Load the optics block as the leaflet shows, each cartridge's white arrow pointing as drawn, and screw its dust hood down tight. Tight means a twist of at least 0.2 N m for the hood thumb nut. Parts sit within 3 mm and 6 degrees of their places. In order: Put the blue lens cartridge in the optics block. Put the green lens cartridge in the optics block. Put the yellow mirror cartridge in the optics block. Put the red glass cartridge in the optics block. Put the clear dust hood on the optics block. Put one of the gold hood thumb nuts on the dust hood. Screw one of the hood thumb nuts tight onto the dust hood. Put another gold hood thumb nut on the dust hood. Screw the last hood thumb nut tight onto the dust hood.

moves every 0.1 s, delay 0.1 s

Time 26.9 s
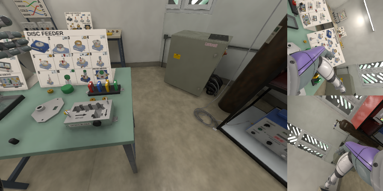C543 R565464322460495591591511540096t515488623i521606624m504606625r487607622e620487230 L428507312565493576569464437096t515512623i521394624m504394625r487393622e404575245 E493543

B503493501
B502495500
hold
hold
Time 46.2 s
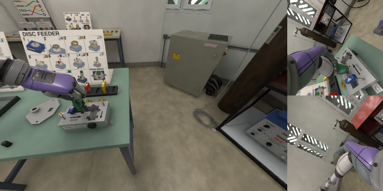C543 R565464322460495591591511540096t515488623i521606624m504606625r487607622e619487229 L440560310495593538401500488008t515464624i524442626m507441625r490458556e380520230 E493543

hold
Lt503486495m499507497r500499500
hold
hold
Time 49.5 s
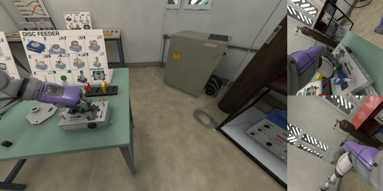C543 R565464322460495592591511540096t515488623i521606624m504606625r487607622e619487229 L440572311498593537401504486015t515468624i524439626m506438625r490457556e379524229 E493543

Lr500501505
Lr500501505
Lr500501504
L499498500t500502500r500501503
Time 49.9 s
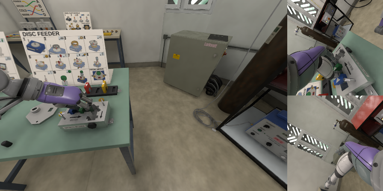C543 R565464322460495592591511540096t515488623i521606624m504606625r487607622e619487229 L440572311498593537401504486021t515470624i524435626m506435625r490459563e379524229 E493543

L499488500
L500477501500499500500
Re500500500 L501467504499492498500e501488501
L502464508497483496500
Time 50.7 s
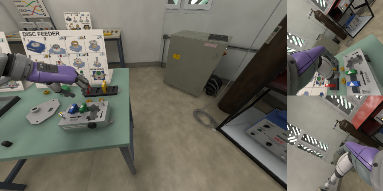C543 R565464322460495592591511540096t515488623i521606624m504606625r487607622e619487229 L441556316493596528416509447022t515472624i524435626m506435625r490460566e380518232 E493543

L505500522494455490500e511488526
L505500523495453489500e514486530
L504500523497453489500e517486532
L504500523499452489500
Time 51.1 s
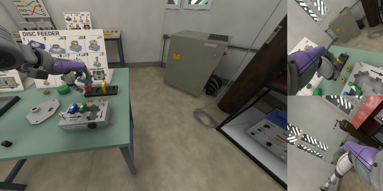C543 R565464322460495592591511540096t515488623i521606624m504606625r487607622e619487229 L443556326494599512470510405022t515471624i524435626m506435625r490460566e385513243 E493543

L504500523501452489500
L504501522503452490500
L504501522505452490500e531494538
L505501521506454491500e535494537
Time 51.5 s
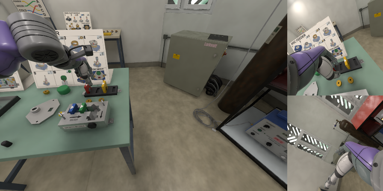C543 R565463322460495592591511540096t515488623i521606624m504606625r487607622e619486229 L445555335504599512542509410022t515471624i524435626m506435625r490460566e394509259 E493543

L505501520508453491500e537499536
L505502519509453492500e538503533
L506504520509454493500e542506532
L507507520509455493500e543510529
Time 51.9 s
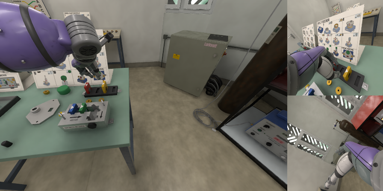C543 R565464322460495592591511540096t515488623i521606624m504606625r487607622e619487229 L446555345504596527591507460022t515471624i524435626m506435625r490460566e409508274 E493543

L505517514507466495500e533514521
L503528508504480497500
L500526503502491499500
L500517501
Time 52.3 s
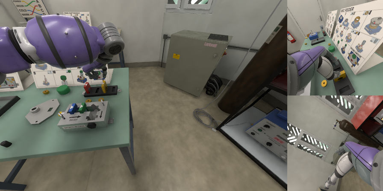C543 R565463322460495592591511540096t515488623i521606624m504606625r487607622e619486229 L448562352496593536600501510022t515471624i524435626m506435625r490460566e424514284 E493543

L500508500
L500503500
hold
hold
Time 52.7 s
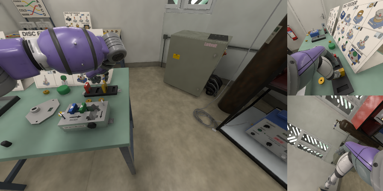C543 R565463322460495592591511540096t515488623i521606624m504606625r487607622e619486229 L448567352495593537599500513022t515471624i524435626m506435625r490460566e424517284 E493543

hold
L500507500
L501514500
L501515500
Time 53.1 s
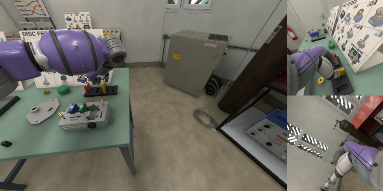C543 R565463322460495591591511540096t515488623i521606624m504606625r487607622e619486229 L448569352495593537599500512022t515471624i524435626m506435625r490460566e424518285 E493543

L500512500
L500506500501500499500
hold
hold
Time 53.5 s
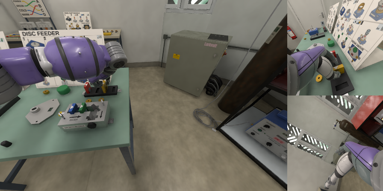C543 R565463322460495592591511540096t515488623i521606624m504606625r487607622e619487229 L448573352496593538599500512022t515471624i524435626m506435625r490460566e424520285 E493543

Lt500497500i500504500m500502500
Lt500495500i500506500m500505500
Li500506499
Lt500496500i500507499m500505500
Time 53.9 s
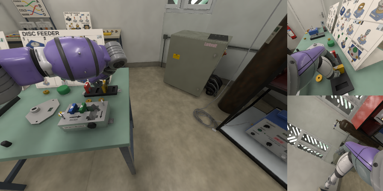C543 R565463322460495592591511540096t515488623i521606624m504606625r487607622e619487229 L448573352496593538599499512015t515468624i524439626m506438625r490460566e424520285 E493543

Lt500496500i500506500m500505500
Lt499500500i500501500m500505500
Li499498500m500502500
Lt500493498i499503499m500501499
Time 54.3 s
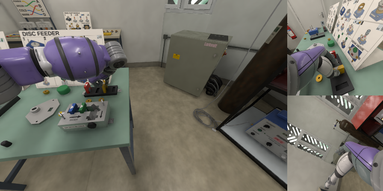C543 R565463322460495592591511540096t515488623i521606624m504606625r487607622e619487229 L448573352496593538599499512010t515468625i524443626m506443626r490460566e424520285 E493543

Lt501486496i499507498m500503498r500500498
Lt502483495i499509498m499506497r500500497
Lt502485495i498508497m499507497
Li498508497r500500497
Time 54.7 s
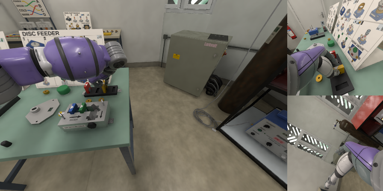C543 R565463322460495592591511540096t515488623i521606624m504606625r487607622e619487229 L448573352496593538599499512008t515465624i524443626m506442625r490460563e424520285 E493543

L500501500r500500497
hold
L500499500r500500497
L500492500
L500481500e501486499
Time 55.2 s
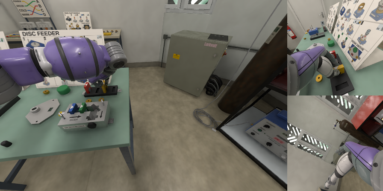C543 R565463322460495592591511540096t515488623i521606624m504606625r487607622e619487229 L448573352496593538599500512008t515465624i524443626m506442625r490460560e424520285 E493543

L500469500r500499498
L500461499500502500500
L500460494499509500500
L500461489500518500500i498509497r500499499
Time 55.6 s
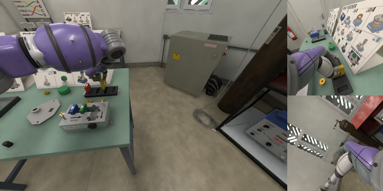C543 R565464322460495591591511540096t515488623i521606624m504606625r487607622e619487229 L448562352496593537599500511008t515465624i524443626m506442625r490459557e424515284 E493543

L498474482500531500500e461483473
L498488477500542500500
L498497474500546500500r499499499
L499499475500547500500e450510454
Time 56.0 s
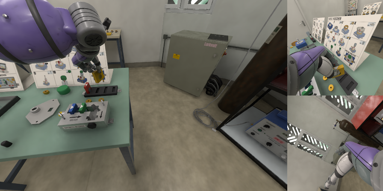C543 R565464322460495591591511540096t515488623i521606624m504606625r487607622e619487229 L449550344512593535595500468008t515465624i524443626m506443625r490458556e408508273 E493543

L500500474500548500500e456510451
L501500475500548499500
L500500475500548499500
L500500475500548499500
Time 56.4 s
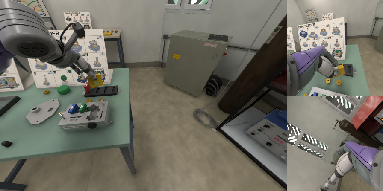C543 R565464322460495591591511540096t515488623i521606624m504606625r487607622e619487229 L450550333532593519551500414008t515465624i524443626m506443625r489457555e390512253 E493543

L501500476500548499500
L501501478500547499500
L502503478500546499500e498508496
L502507479500543499500e500506505
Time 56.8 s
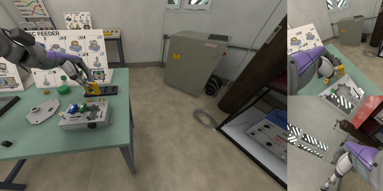C543 R565463322460495591591511540096t515488623i521606624m504606625r487607622e619487229 L451550321536593493481500402008t515465624i524443626m506443625r489457555e383518241 E493543

L502518486500530499500e503508508
L501528493499516500500
L500523497499506500500
L500514499
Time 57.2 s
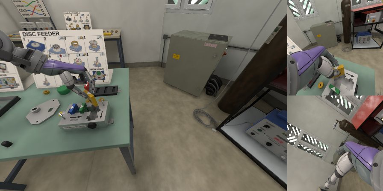C543 R565464322460495591591511540096t515488623i521606624m504606625r487607622e619487229 L451557314530593478440501420008t515465624i524443626m506443625r489457555e383522243 E493543

L500507500
hold
hold
hold
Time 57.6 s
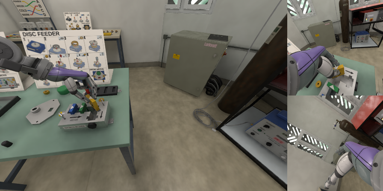C543 R565464322460495592591511540096t515488623i521606624m504606625r487607622e619487229 L451561313530593477439500421008t515465624i524443626m506443625r489457555e383524243 E493543

hold
L501500501499499498500
L501501501499497497500
L500503501
L500503500
L500504500
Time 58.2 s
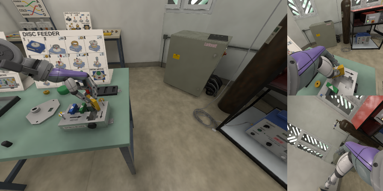C543 R565464322460495592591511540096t515488623i521606624m504606625r487607622e619487229 L451562314533592477441501420008t515465624i524443626m506443625r489457555e383524242 E493543

L500504500
L500504500
L500505500
hold
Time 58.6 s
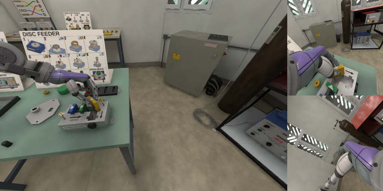C543 R565464322460495592591511540096t515488623i521606624m504606625r487607622e619487229 L451563314533592477441501419008t515465624i524443626m506443625r489457555e383525242 E493543

hold
hold
L500505500
L500511500
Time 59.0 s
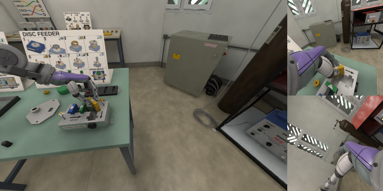C543 R565464322460495592591511540096t515488623i521606624m504606625r487607622e619487229 L451564314533592477441501420008t515465624i524443626m506443625r489457555e383525242 E493543

L500514500
L500513500
L500510500
L500507500
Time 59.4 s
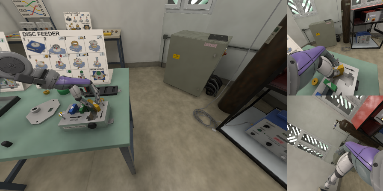C543 R565464322460495592591511540096t515488623i521606624m504606625r487607622e619487229 L451570314533592477441501420008t515465624i524443626m506443625r489457555e383527242 E493543

L500504500
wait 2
Lt501493498i499505498m500503498
Lt500499500i500500501m500501500
Lt500501500i500499500m500499500
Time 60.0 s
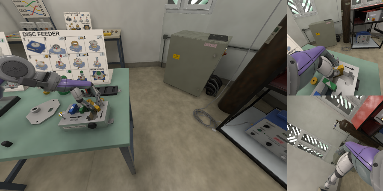C543 R565464322460495592591511540096t515488623i521606624m504606625r487607622e619487229 L451571314533592478441501420008t515466624i524443626m506443625r489457555e383528242 E493543

Lt500501500i500498500m500498500
Lt500502499i500498499m500497500
Lt500502500i500497500m500496501
Lt500505500i500493500m500492501r500501504
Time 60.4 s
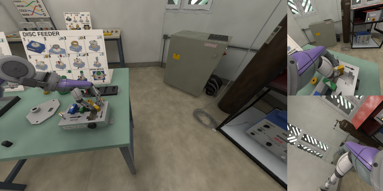C543 R565464322460495592591511540096t515488623i521606624m504606625r487607622e619487229 L451571314533592477441501420012t515468624i524441626m506442624r489457555e383528242 E493543

Lt500504500m500491501r500501505
Lt500502500m500491501r501501505
Lr501501506
Lm500496501
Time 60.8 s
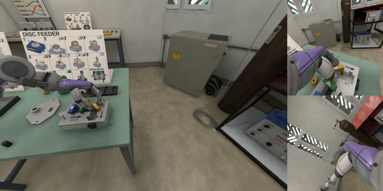C543 R565464322460495592591511540096t515488623i521606624m504606625r487607622e619487229 L451571314533592477441501419023t515472624i524435626m506435625r490458560e383528242 E493543

L500500500r500501504
L500494500
L500483500m500499501
L499472502500496501500m500502500r500500501e500487500
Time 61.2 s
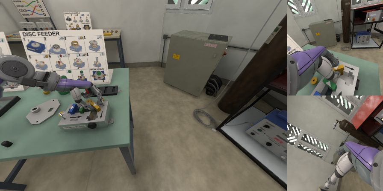C543 R565464322460495592591511540096t515488623i521606624m504606625r487607622e619487229 L451570314533592477441501419024t515472624i524434626m506431625r490460565e383527242 E493543

L496464506500489502500m500504500e499482497
L491468511500477504500
L487482517500464507500
L485495521500456508500
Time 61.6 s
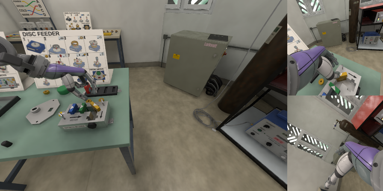C543 R565464322460495592591511540096t515488623i521606624m504606625r487607622e619487229 L450559316533593481451500413023t515472624i524434626m506434626r490460566e383521241 E493543

L484499523500454509500
L484500525499453509500
L485500526498452508500e518483533
L485500526497452508500
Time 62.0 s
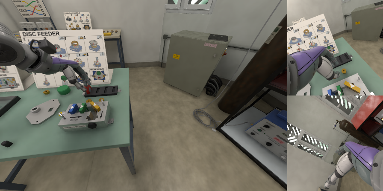C543 R565464322460495592591511540096t515488623i521606624m504606625r487607622e619487229 L442556327525597502523496403023t515472624i524434626m506435626r490460566e385516245 E493543

L484500525495453508500
L484500526494452507500
L485501526492453506500e546488546
L485503526492454505500
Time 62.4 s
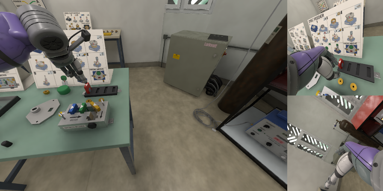C543 R565464322460495592591511540096t515488623i521606624m504606625r487607622e619487229 L434555338511599509581496442023t515472624i524434626m506435626r490460566e398510263 E493543

L487505524492458505500e552496538
L489511519493464504500e550496530
L493520512496477503500e535503520
L496527506498488502500e519511512
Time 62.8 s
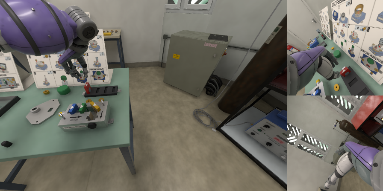C543 R565464322460495592591511540096t515488623i521606624m504606625r487607622e619486229 L427558348502600501600498502023t515472624i524434626m506435626r490460566e419507280 E493543

L498524502
L500514501
L501506500
hold
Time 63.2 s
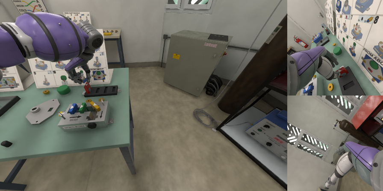C543 R565464322460495592591511540096t515488623i521606624m504606625r487607622e619487229 L426566350500600500599500512023t515472624i524434626m506435626r490460566e424511283 E493543

hold
hold
hold
L500508500500500499500
L499515500
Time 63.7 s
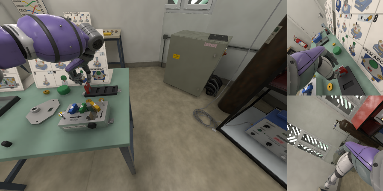C543 R565463322460495592591511540096t515488623i521606624m504606625r487607622e619487229 L427567350500600500599500512023t515472624i524434626m506435626r490460566e424511283 E493543

L499515500
L500511500500499500500
L500506500
hold
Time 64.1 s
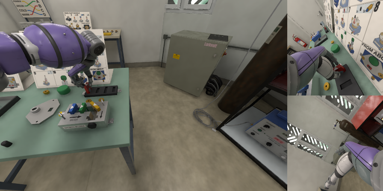C543 R565463322460495591591511540096t515488623i521606624m504606625r487607622e619487229 L426573350501600500599499513023t515472624i524434626m506435626r490460566e424515284 E493543

hold
Lt500497500i500505500m500503500
Lt500495500i500507500m500506500
Li500507500
Lt500495500i500507499m500506499
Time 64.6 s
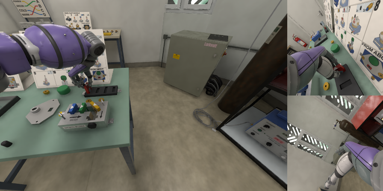C543 R565463322460495592591511540096t515488623i521606624m504606625r487607622e619487229 L426573350501600500599499513017t515469624i524438626m506438626r490460566e424515284 E493543

Lt500496500i500507499m500506499
Lt500501500i500502500m500505500
Lt501496499i499502499m500501500
L501501500t501489496i499504498m500501498r500500498
